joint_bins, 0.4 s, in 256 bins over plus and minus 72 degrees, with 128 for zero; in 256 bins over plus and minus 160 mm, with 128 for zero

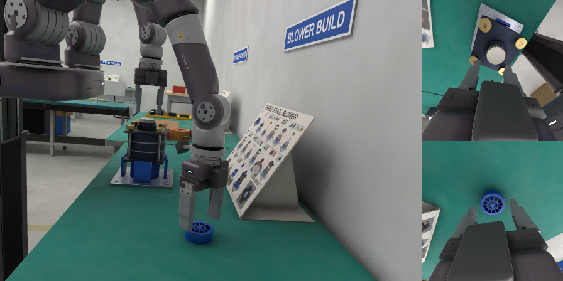R joints 25 54 32 69 0 26 21, 456 -373 45, -1 0 -100, -71 -70 1, 77. L joints -34 5 38 113 0 24 -44, 303 23 222, 0 0 -100, -98 -19 0, 54. Torso joints 806. Base. Camera 392 -994 326, 11 98 -18, 99 -10 9

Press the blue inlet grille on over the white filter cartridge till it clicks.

128 136 128 123 128 126 128 100 153 119 131 139 130 122 127 147 128 128 128 128
